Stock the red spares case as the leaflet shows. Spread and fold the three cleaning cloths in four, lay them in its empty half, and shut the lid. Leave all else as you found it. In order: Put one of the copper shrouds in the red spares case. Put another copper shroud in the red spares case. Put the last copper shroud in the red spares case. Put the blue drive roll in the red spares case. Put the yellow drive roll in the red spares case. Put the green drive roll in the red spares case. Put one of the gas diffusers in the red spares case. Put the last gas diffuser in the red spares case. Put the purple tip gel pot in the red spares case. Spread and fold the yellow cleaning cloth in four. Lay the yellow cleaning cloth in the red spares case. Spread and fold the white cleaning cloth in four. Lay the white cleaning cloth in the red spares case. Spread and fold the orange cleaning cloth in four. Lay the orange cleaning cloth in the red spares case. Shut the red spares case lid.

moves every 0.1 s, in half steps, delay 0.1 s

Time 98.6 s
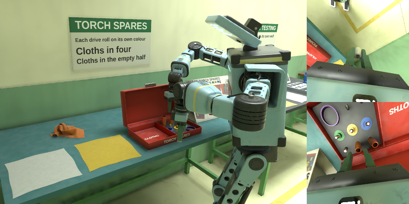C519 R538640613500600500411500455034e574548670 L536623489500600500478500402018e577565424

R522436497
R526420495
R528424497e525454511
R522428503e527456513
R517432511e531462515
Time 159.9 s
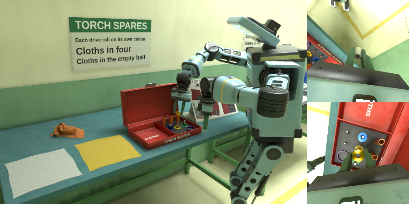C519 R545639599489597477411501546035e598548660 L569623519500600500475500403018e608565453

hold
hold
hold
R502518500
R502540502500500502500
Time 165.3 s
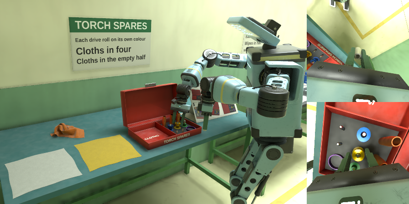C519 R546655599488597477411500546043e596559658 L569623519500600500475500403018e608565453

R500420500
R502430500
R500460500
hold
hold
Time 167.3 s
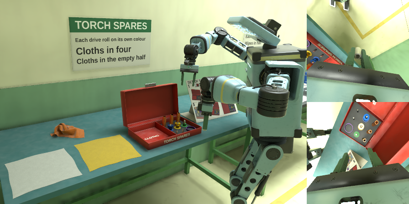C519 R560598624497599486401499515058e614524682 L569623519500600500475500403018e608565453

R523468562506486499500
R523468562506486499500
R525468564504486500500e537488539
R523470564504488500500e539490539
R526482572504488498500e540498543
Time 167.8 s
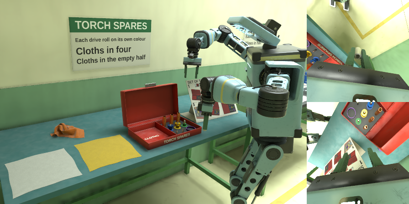C519 R567589641499600490400499502058e624521694 L569623519500600500475500403018e608565453

R525494578504490500500
R527502582504492500500
R527498584504492500500
R527500584504492500500
R527500582504492500500e550514542
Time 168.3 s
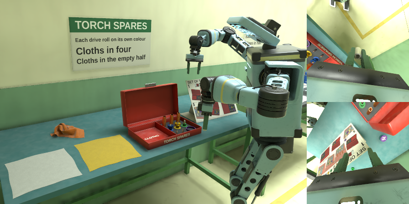C519 R574588662500600493400500493058e636523707 L569623519500600500475500403018e608565453

R525500580502492500500e551512538
R525500582502490500500e553516538
R527500584504490500500
R527500582504492500500
R527500582504492500500
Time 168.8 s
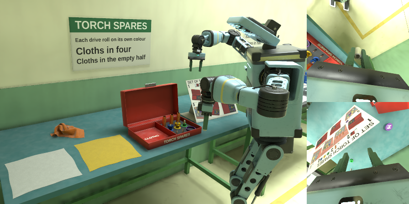C519 R581588684500600495401500484058e650528718 L569623519500600500475500403018e608565453

R527500582504492502500e545540532
R527500582504492502500
R527502584504492500500
R525500584504492500500
R525500582502492500500
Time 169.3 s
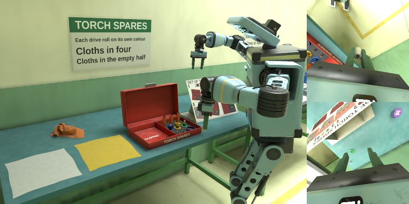C519 R589588707500600498403500477058e662537726 L569623519500600500475500403018e608565453

R527498582502492500500
R527504580504492500500e533516509
R524522568504492500500
R521542556502494500500
R518554553500496500500
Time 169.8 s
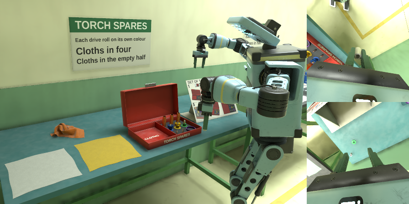C519 R596591727500600500405500469058e672543729 L570623519500600500475500403018e608565453

R518554553500496500500
R518554553502496500500
R518556549502496500500
R512566529
R505578510
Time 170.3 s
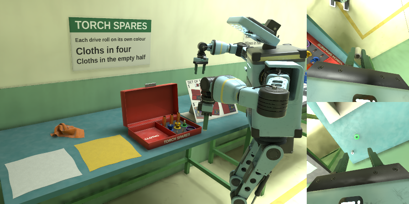C519 R601606740500600500406500466058e677551731 L569623519500600500475500403018e608565453

R502584500e502534504
R502584498e498528502
R502584500
R500576500
R502552500
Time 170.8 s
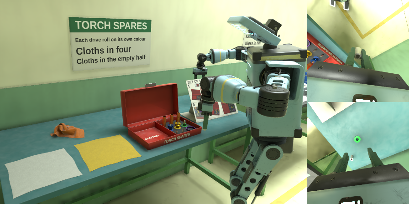C519 R602629741500600500406500466058e677558732 L569623519500600500475500403018e608564453

R500516500
hold
hold
R502538498
R502578496
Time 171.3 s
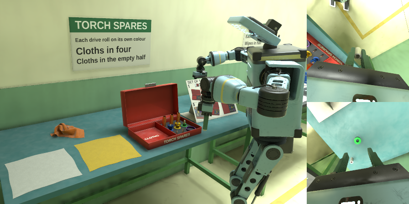C519 R602634740500600500406500466058e676559732 L569623519500600500475500403018e608565453

R502594496
R500584498498498502500e482528500
R502552498
R502518500500500500500
hold
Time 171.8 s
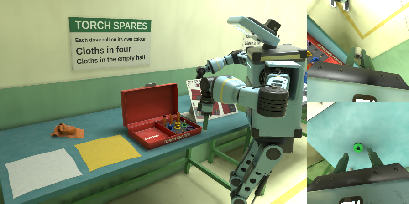C519 R603653740500600499406500465058e672565732 L569623519500600500475500403018e608565453

R500500500
hold
hold
R500520498
R500542498
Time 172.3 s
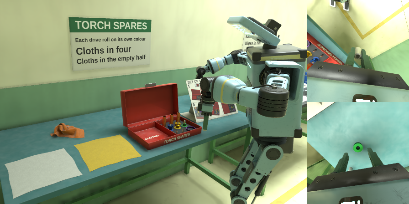C519 R603653740500600500406500465058e671564732 L569623519500600500475500403018e608565453

R500552498
R500546498
R500528500
hold
R500500500
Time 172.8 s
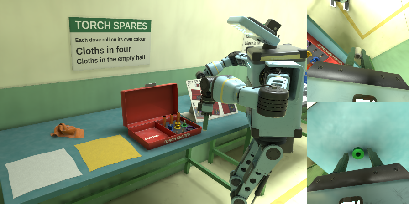C519 R603664739500600500406500465058e667568731 L569623519500600500475500403018e608565453

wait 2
R500502500
R500504500
R500504500
R500504500
R500504500
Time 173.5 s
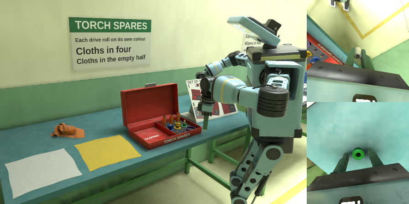C519 R603664739500600500406500465058e667568731 L569623519500600500475500403018e608565453

R500504500
R500504500502502502500
R500504500
R500504500500500500500
R500506500
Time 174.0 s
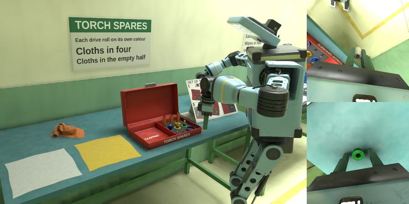C519 R603665739499600501406500466058e667568731 L569623519500600500475500403018e608565453

hold
R500504500
R500504500
R500506500
R500500500
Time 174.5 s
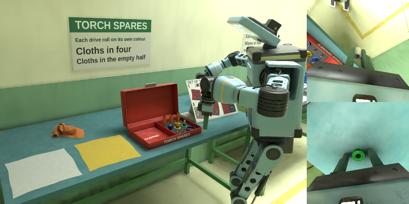C519 R603666739500600500406500466058e666568731 L569623519500600500475500403018e608565453

hold
hold
hold
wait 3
R500498500
hold
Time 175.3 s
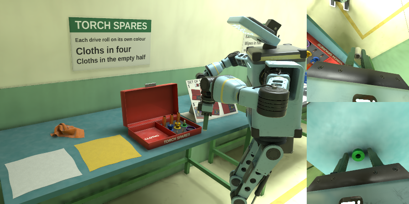C519 R603666739500600500406500466058e666568731 L569623519500600500475500403018e608565453

hold
hold
R500500500500500500460
R500500500500500500460
R500500500500500500460
R500500500500500500460
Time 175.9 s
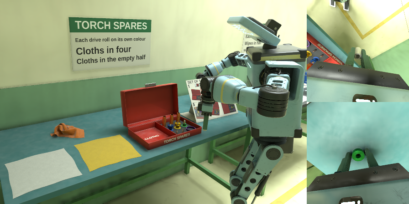C519 R603666739500600500406500466036e667568731 L569623519500600500475500403018e608565453

R500500500500500500490
R500500500500500500490
R500500500500500500490
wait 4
R500466500
R500432502
R500416502
R502420500
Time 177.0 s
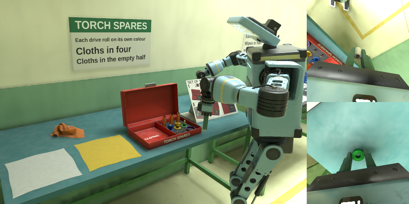C519 R603661739499600500406500466035e670566732 L569623519500600500475500403018e608565453

R500420500
R500420500
R500420500
R500420500
R500422500
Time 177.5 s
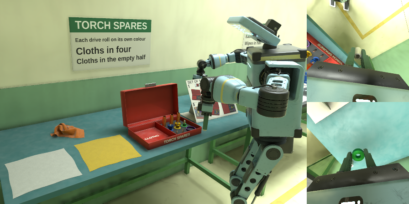C519 R602637740499600500406500466035e677562732 L569623519500600500475500403018e608565453

R500422500
R500420500
R500420500e502482500
R500422500e500476498
R498422496
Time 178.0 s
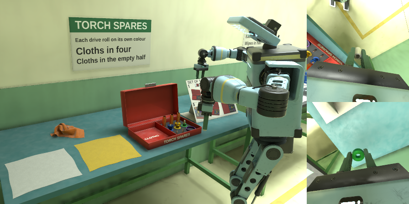C519 R602615740499600500406499466035e679559732 L569623519500600500475500403018e608565453

R492428477
R486446455
R481446445
R479446444
R481446443
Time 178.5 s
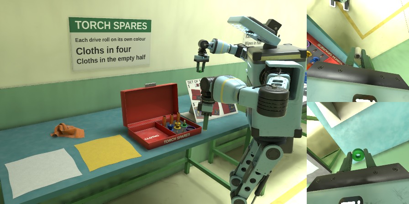C519 R600598732500600501406500466035e676554732 L569623519500600500475500403018e608565453

R481450441
R478470434500502500500
R476490426500504500500e469478493
R473500422498506500500e465478491
R473500422498506500500e461480489
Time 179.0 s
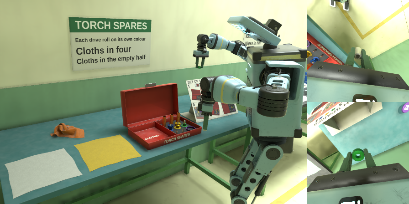C519 R594588715500600501406500467035e668548730 L569623519500600500475500403018e608565453

R473498422500504500500
R473500422500504500500
R473500420498506500500
R473500422498506500500
R473500422500504500500e450476474
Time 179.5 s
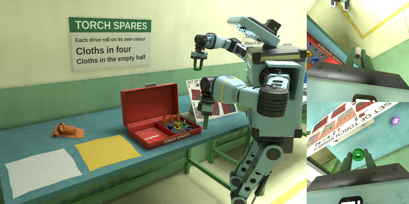C519 R587588696500600501404500472035e655543726 L569623519500600500475500403018e608565453

R473500422500504500500
R473498422498506500500
R473502422498506500500
R473500422500504500500
R473500422500504500500e446480458
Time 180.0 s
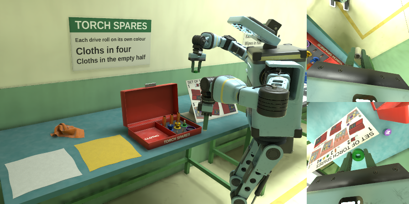C519 R579588672500600500403500477035e641537718 L569623519500600500475500403018e608565453

R473500422498504500500e450480456
R473498422498506500500e450484454
R475498422500506500500e450486450
R475504422500504500500e449490448
R478514424500504502500e454496450
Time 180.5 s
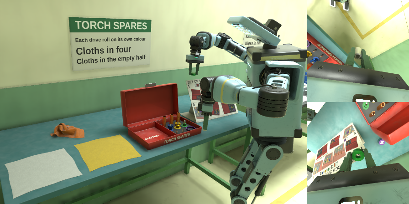C519 R572588651501600500402501482035e626533705 L570623519500600500475500403018e608565453

R480526427500506502500e456502450
R480532427498506500500e457506447
R480534427498506500500
R482536427500506500500
R482536427500506500500
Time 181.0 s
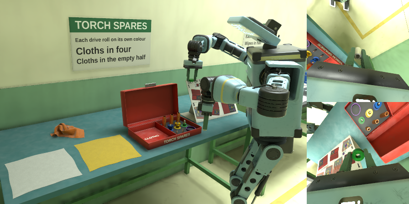C519 R566595631500600500401500487035e614533691 L569623519500600500475500403018e608565453

R480534427500506500500
R482536431
R486552453500502502500
R490562477498502502500
R495544492
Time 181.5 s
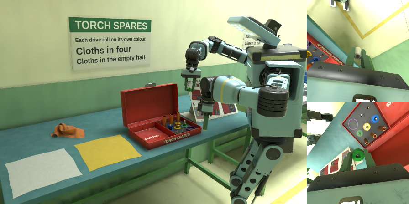C519 R561606613500600501400500491035e604539676 L569623519500600500475500403018e608565453

hold
R500500500
hold
R498504500
R496532494
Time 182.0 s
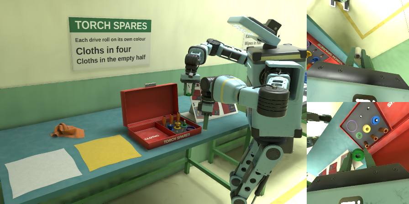C519 R561611612500600500400500492035e603542675 L569623519500600500475500403018e608565453

R493562489e487528483
R491576487e484536477
R489574487
R491576485
R493574487
